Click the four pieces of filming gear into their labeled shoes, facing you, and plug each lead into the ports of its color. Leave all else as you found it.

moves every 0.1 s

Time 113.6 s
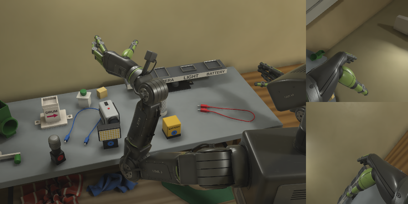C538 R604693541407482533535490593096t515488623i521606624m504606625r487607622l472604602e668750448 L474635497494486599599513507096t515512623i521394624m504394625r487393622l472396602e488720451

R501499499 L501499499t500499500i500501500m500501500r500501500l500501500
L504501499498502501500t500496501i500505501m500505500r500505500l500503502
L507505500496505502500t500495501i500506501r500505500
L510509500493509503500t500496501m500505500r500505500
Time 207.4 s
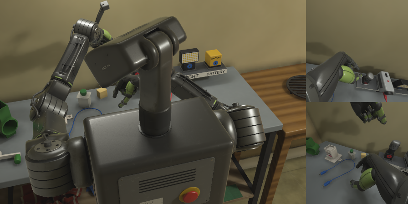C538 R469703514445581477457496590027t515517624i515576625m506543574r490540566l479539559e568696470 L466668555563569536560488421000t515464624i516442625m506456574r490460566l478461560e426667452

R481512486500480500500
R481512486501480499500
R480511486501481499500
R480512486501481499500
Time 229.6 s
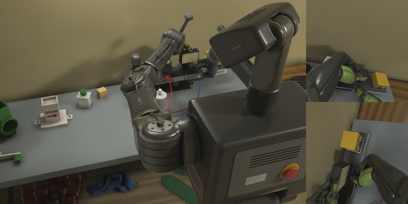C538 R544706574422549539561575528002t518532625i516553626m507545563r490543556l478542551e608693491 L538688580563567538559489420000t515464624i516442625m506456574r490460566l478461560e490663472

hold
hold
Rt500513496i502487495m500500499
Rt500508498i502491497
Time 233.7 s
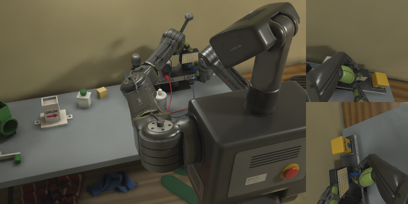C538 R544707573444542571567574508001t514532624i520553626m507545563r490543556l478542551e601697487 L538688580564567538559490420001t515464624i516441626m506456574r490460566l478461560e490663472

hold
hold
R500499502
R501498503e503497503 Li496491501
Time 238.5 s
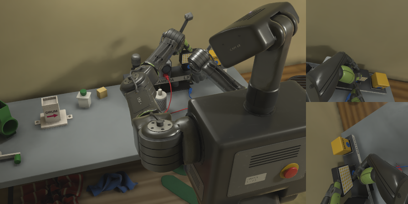C538 R541706575457536583567574503000t509554617i521530616m506545563r490543556l478542551e594697486 L538688580564567538559489420000t515464624i516443625m506456574r490460566l478461560e490663472

Ri502489492 Li496491502
Rt509517491i503488490
Rt509515492i503487490 L500500500500500500500
Rt508514492i503488491 L500500500i496491501
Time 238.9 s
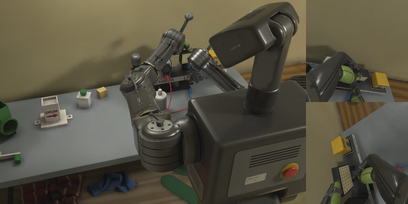C538 R541706575457536582567574503000t510556616i520530616m507545563r490543556l478542551e594696486 L538687580564567539559490420002t515464624i515439627m506456574r490460566l478461560e490663472

Ri503490492
Rt508513492i504489491
Rt507512493i504490492 Li497495501
R502497495t507509493i504493494 L500499498
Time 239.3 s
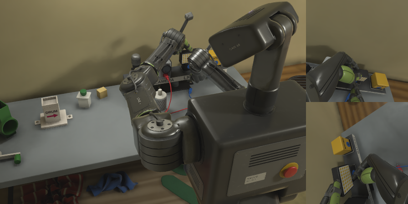C538 R541706575457536582567574503000t510557614i521529615m507545563r490543556l478542551e594696486 L538687580564567539559490420002t515464624i515438626m506456574r490460566l478461560e490663472

R507492486500499499500t503496500i499507503m500499503r500499502l501500501 L500493497i497497501
R511486478501496498500t499477507i498530511m500499504r500499504l501498505 L500487496i498498500
R511481479503490495500t497466508i497542512m500497508r500498509l501497506 L500483495i500504499
R507479484504485493500t498470507i500535510m500499508l501498506 L501485495i501506498
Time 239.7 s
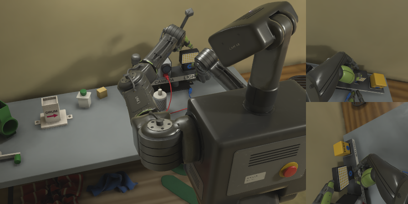C538 R545700568450536579570570512005t509532621i519562626m506543570r490541563l478539556e600700484 L538683579563567538559489420002t515464624i515438627m506456574r490460566l478461560e489661472

R504479490505483492500t503482503i499518502e522497506 L501491497i501505499
R502480493505483492500t505494502i498505500m500501503r500500502
R502480494505483492500i498501499l500500502
R501480494504483491500t503501501i498499499l500500501
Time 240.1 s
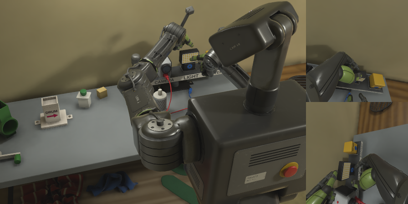C538 R546692564436538567572560535020t513522623i517571626m506544574r490541566l479539559e609699486 L539682579564567538559489420000t515464624i516442626m506456574r490460566l478461560e488660472

R501479494504483491500
R501479493505483492500
R501480493505483492500e519489508
R501480494504483492500i499499500
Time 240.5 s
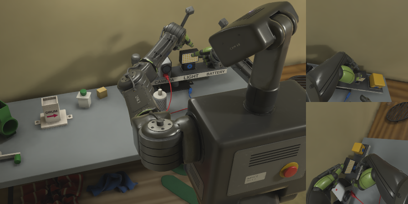C538 R546683561426543552567548556019t514523624i516570626m506544574r490541566l479539559e616695490 L539682579564567538559489420000t515464624i516442626m506456574r490460566l478461560e488661472

R501479495504482492500t500501501
R500480495505482492500t501501501
R500480496505483492500
R500481497504483492500
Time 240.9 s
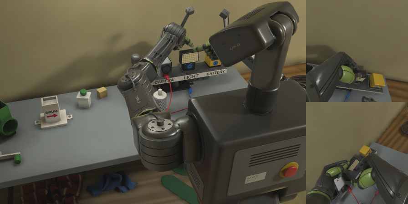C538 R546675559420549535555536575018t515524625i515570626m507544574r490541566l479539559e623689493 L539682579564567538559489420000t515464624i516442626m506456574r490460566l478461560e488661472

R500482498504483492500
R499485501505483492500
R498487504505483492500
R498488508505483492500
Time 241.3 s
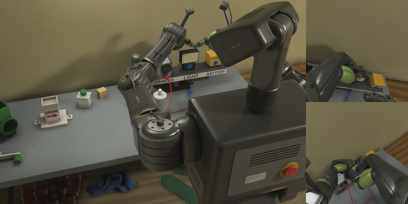C538 R545669560420557518538525589018t515524625i515570626m507544574r490541566l479539559e627683496 L539682579563567538559489420000t515464624i516442626m506456574r490460566l478461560e488661472

R498492513504483492500
R497498520504484492500
R495507532505484492500
R494513539504485493500
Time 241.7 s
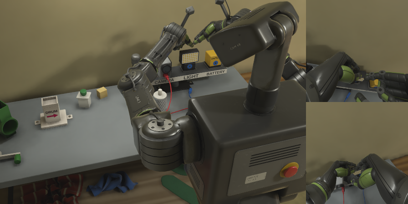C538 R544670569424564504519517597018t515524625i515570626m507544574r490541566l479539559e626676499 L539682579563567538559489420000t515464624i516442626m506456574r490460566l478461560e488661472

R496514536503489495500
R497510525503493496500
R498505512
hold
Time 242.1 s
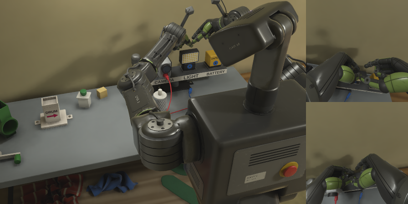C538 R543675580427569497509513599018t515523625i515570626m507544574r490541566l479539559e620672502 L538682579563567538559489420000t515463624i516442626m506456574r490460566l478461560e488661472

hold
Rt501501499
Rt501502499 B500498500
Lt501502501 B500491500
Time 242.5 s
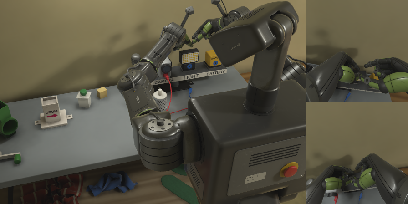C538 R544675580427569498509512599018t515524624i515570626m507544574r490541566l479539559e620672502 L539682579564567538559489420000t514463624i516442626m506456574r490460566l478461560e488661472

B500479500
Rt501501500 B500466500
Lt501502500 B500455500
B500448500
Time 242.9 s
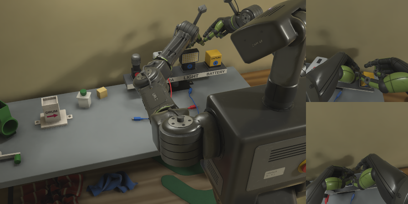C538 R558675585427569498509512599017t515524624i515570626m507544574r490541566l479539559e633672506 L554682584564567538559489420000t515463624i516442626m506456574r490460566l478461560e501661476

Rt501501501 B499446500
B499448500
B500454500
Lt502503501 B500463499
